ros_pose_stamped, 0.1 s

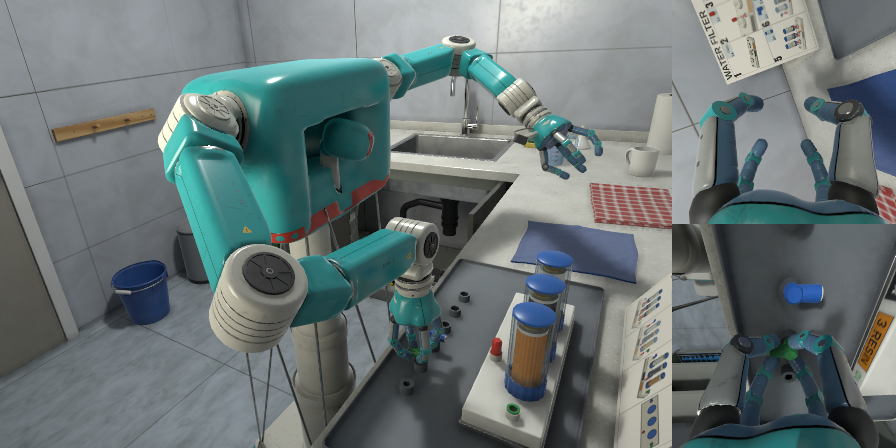R 341 -145 41, 4 1 -100, 73 -69 3, 19, tips 0 -16 123, 15 0 122, 0 17 123, -16 0 123. L 501 336 263, 75 -33 -57, -66 -39 -64, 62, tips 0 37 123, 38 0 123, 0 -38 123, -38 0 123. Base. Camera 603 -714 566, -54 74 -40, 82 56 -7
right_pose: {position: {x: 0.3405, y: -0.1455, z: 0.0410}, orientation: {x: 0.918, y: 0.396, z: 0.022, w: 0.004}}
right_gripper: {position: 0.0193}
right_thumb: {thumb_x: 0.0000, thumb_y: -0.0160, thumb_z: 0.1231}
right_index: {index_x: 0.0155, index_y: 0.0000, index_z: 0.1223}
right_middle: {middle_x: 0.0000, middle_y: 0.0167, middle_z: 0.1227}
right_ring: {ring_x: -0.0163, ring_y: 0.0000, ring_z: 0.1234}
left_pose: {position: {x: 0.5011, y: 0.3356, z: 0.2630}, orientation: {x: -0.704, y: 0.540, z: -0.448, w: 0.112}}
left_gripper: {position: 0.0619}
left_thumb: {thumb_x: 0.0000, thumb_y: 0.0375, thumb_z: 0.1226}
left_index: {index_x: 0.0379, index_y: 0.0000, index_z: 0.1231}
left_middle: {middle_x: 0.0000, middle_y: -0.0378, middle_z: 0.1232}
left_ring: {ring_x: -0.0383, ring_y: 0.0000, ring_z: 0.1229}
base: {forward: 0.0000, left: 0.0000, turn_left: 0.000}

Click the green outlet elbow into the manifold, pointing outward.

right_pose: {position: {x: 0.3406, y: -0.1463, z: 0.0498}, orientation: {x: 0.918, y: 0.396, z: 0.023, w: 0.005}}
right_gripper: {position: 0.0048}
right_thumb: {thumb_x: 0.0000, thumb_y: -0.0051, thumb_z: 0.1182}
right_index: {index_x: 0.0027, index_y: 0.0000, index_z: 0.1156}
right_middle: {middle_x: 0.0000, middle_y: 0.0022, middle_z: 0.1155}
right_ring: {ring_x: 0.0006, ring_y: 0.0000, ring_z: 0.1149}
left_pose: {position: {x: 0.5013, y: 0.3355, z: 0.2629}, orientation: {x: -0.704, y: 0.540, z: -0.448, w: 0.112}}
left_gripper: {position: 0.0616}
left_thumb: {thumb_x: 0.0000, thumb_y: 0.0376, thumb_z: 0.1227}
left_index: {index_x: 0.0376, index_y: 0.0000, index_z: 0.1232}
left_middle: {middle_x: 0.0000, middle_y: -0.0371, middle_z: 0.1232}
left_ring: {ring_x: -0.0377, ring_y: 0.0000, ring_z: 0.1229}
